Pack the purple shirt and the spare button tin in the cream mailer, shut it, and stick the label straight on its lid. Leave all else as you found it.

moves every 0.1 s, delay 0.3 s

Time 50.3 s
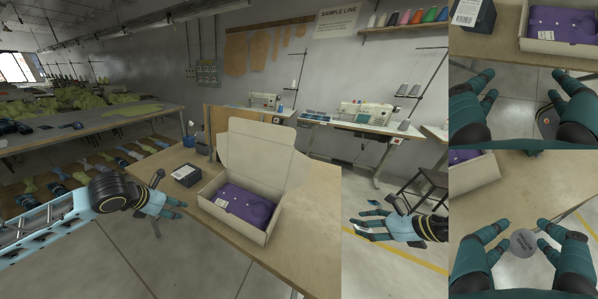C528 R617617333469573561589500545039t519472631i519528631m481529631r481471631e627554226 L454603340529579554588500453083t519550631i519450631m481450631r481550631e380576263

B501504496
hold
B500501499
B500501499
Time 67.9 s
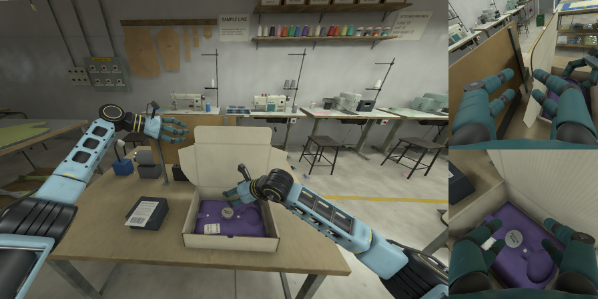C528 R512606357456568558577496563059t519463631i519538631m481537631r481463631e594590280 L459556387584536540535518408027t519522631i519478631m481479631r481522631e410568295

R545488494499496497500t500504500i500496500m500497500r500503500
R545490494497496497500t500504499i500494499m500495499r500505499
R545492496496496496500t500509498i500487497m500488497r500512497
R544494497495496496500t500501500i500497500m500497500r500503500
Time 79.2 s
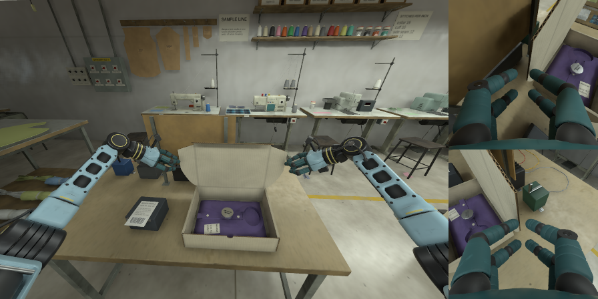C528 R567591381438562548561500579002t519489628i519507627m481507627r481493627e602577280 L447592387567562542553500415013t519515630i519486630m481486630r481513630e403578290

Rt500492503i500512505
Rt500502501i500500502m500499502r500501502 Lt500495500i500505500r500496500
Ri500495500m500497501r500503501
Rt500506499i500493499m500496500r500504500 Lt500499500i500505500r500495500
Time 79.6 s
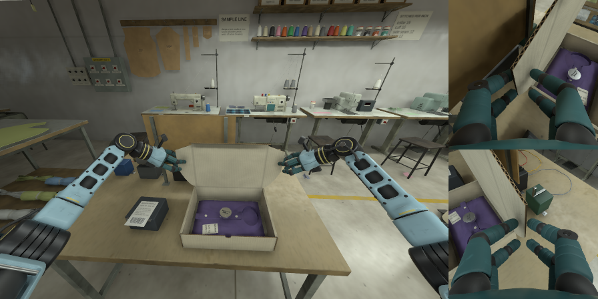C528 R563591381438562548561500579015t519484631i519515631m481514630r481486630e601578280 L451592387567562542553500415017t519517631i519483631m481482631r481516631e404578290

Rt500506500i500493499m500495500r500505500 Li500505500m500501500r500496500
Rt500505500i500494500m500495500r500505500 Li500505500m500501500r500496500
Rt500505500i500495500m500495500r500505500 Li500505500r500495500
Rt500499500i500500499m500495500r500505500 Li500505500
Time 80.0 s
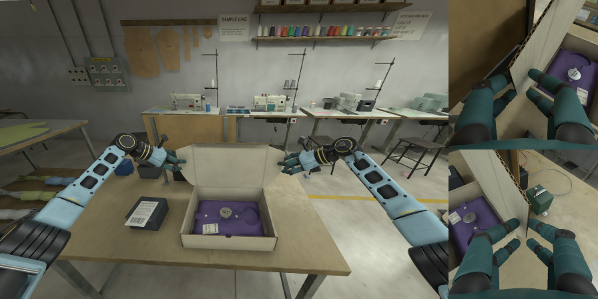C528 R562591381438562548561500579008t519488631i519513631m481512631r481488631e601578280 L451592387567562542553500415010t519515632i519488631m481481631r481512631e404578290

Rt500505497i500492496m500494497r500506497 Li500504500r500495500
Rt500514492i500478488m500481489r500519489 Lt500494498i500507497m500509497r500494497
Rt500522487i500467479m500470479r500529479 Lt500485493i500519488m500523490r500482489
Rt500523486i500465475m500468476r500531476 Lt500477488i500529479m500533482r500472480
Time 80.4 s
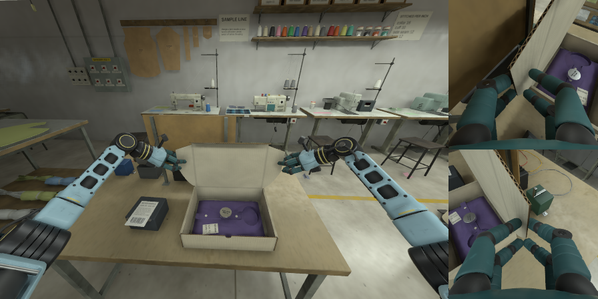C528 R562591381438562548561500579003t519491631i519510631m481507631r481493631e601578280 L451592387567561542553500415005t519515631i519494631m481481631r481507631e404578290

Rt500522487i500466476r500531477 Lt500476486i500530477m500531481r500474480
R500499497500501500500m500469477 L500498497500499500500t500477488i500529478m500530482r500476482
R500499494500505500500 L500498493500495500500r500476482e491500494
R498499489500509500500 L500498489500491500500
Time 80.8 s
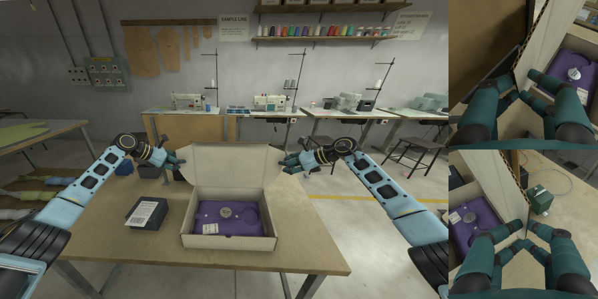C528 R562592381438562548561500579000t518493629i519507630m481505630r481495629e601578280 L452592387567562542553500415000t519512630i519497629m481487629r481500627e404579290

R497499484500511500500 L501499483500489500500
R495499480500511500500 L503499480500490500500
R493500477499509500500 L505499477499491500500
R490500476498507499500 L508500475499493500500
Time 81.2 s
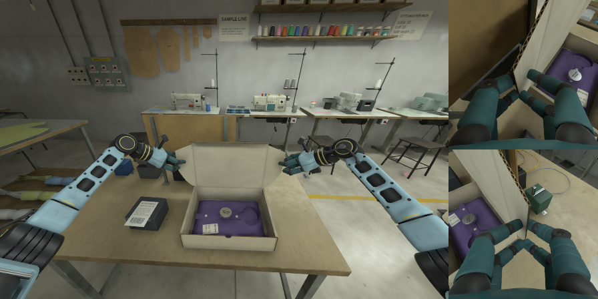C528 R562591379442562552566500575000t518493629i519507630m481505630r481495629e604579277 L452592384563562546559501419000t519512629i519497629m481487629r481500627e400579286

R486501474498506499500e511505485 L512501473498494500500
R482502473499505499500 L516502471499495500500
R477505472500505500500t501519489i500466475 L520504470500495499500t500480490i500530477
R474507472501505501500 L524507469501495499500
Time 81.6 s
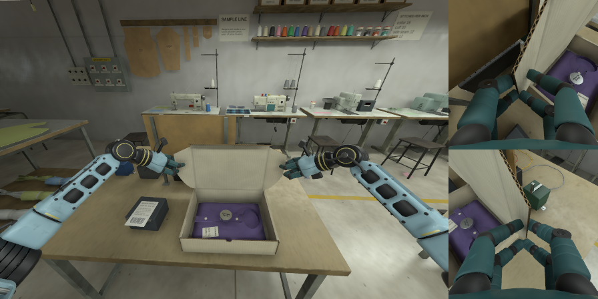C528 R560592372448563557574500568000t518495629i519508631m481505630r481495629e610580270 L453592377558563552566501425000t519510629i519497630m481487629r481500627e394580281

R471510474501506502500 L528510470501494498500t500484491m500530482r500475481
R470511476501506502500 L530512472501494498500
R472514476502505502500t499522487i500469478 L528516473501495498500
R475517475503503503500 L524521474502497498500m500529483r500473480
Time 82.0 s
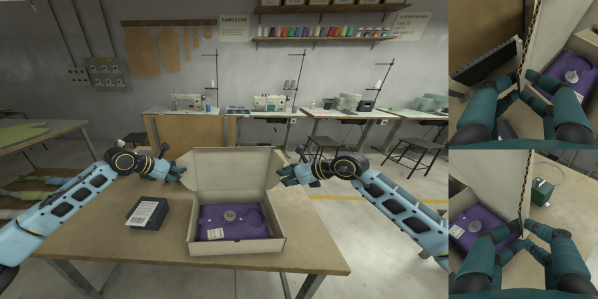C528 R555593365451563561578499563000t519494630i519506629m481505630r481495629e613582267 L457592370555562556571501430000t519508629i519495630m481487629r481500627e390581277

R480522474504500503500 L518525474503499497500t499483490m500528482r500473480
R484526473504498504500 L513530474503500497500
R487530473504496504500 L508533474503501497500m500525483r500469476
R488532475504495504500 L506536477503502498500e490502480
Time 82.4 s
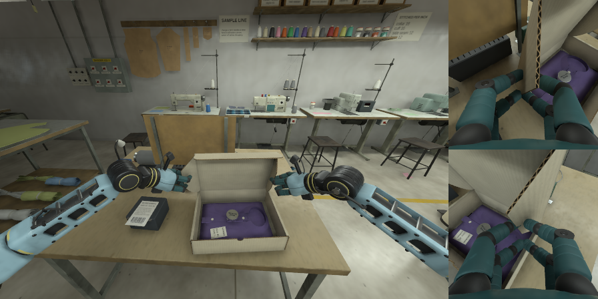C528 R548597358456559567583499555001t521491631i519508628m481505630r481495629e615583262 L464596362552559562576500435000t519507628i519494629m481492628r481505630e387582272

R489534477503495503500 L504539480502502498500i500530481m500519487
R489540478501495502500 L503547478500502499500
R499500503499500499500 L499499503499500500500
R505480514
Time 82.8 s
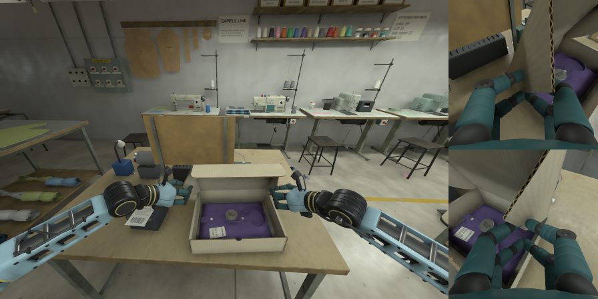C528 R547604352455552573584499554001t522494631i519511629m481505630r481495629e618585254 L465602355554551567577501436000t519508628i519495628m481496625r481503629e382583265

Ri500469479
hold
Ri500468478
hold
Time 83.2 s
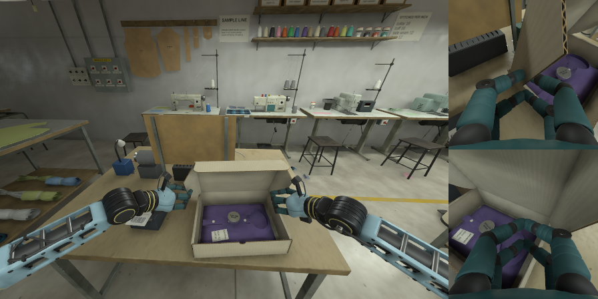C528 R546605350455552573584499554000t520498628i519506629m481505630r481495629e619585251 L465604354555551567577500436000t518509628i519496629m481497625r481504630e381583262

Rt498515490i500471480m500472480r500527481
R502500499t499511493i500476485m500477485r500522485 L501500500t501485492i500525483m500515491r500475482
R510496492499496500500t499506495i500484490m500484489r500515490 Lt500494498i500510495m500506497r500490495
R521492484497492499500t499497500i500497497m500498497r500501497 Lt500501500i500499500m500499500r500501500
